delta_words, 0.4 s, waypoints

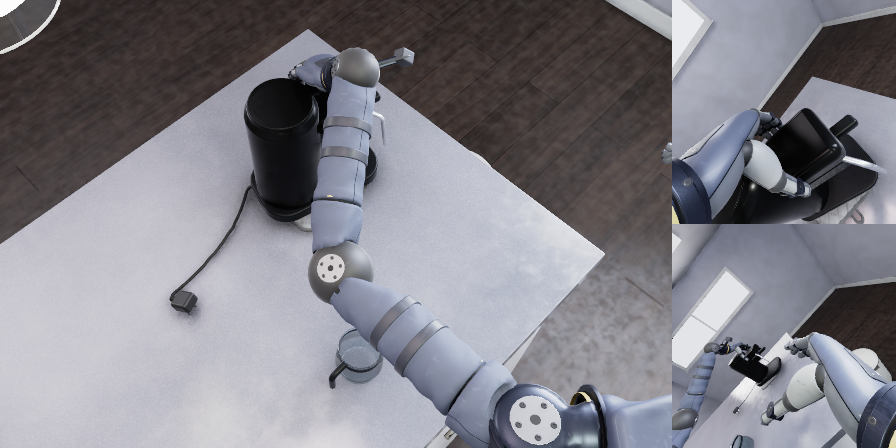R 555 955 645, -99 14 -8, -8 5 100, 96, tips 15 -12 123, 21 106 124, 4 106 125, -13 107 122, -28 104 102. L -14 1035 868, -8 100 1, 43 5 -90, 89, tips 21 10 123, 20 -95 125, 3 -94 126, -13 -94 122, -28 -105 102. Camera 1267, 0 86 51, 100 -1 0

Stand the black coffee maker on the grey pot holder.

R right 1 up 1 near 2 tipaway 0 L up 2 near 2 tipaway 1 open 3t500502500i500499500m500498500r500499500l500498499
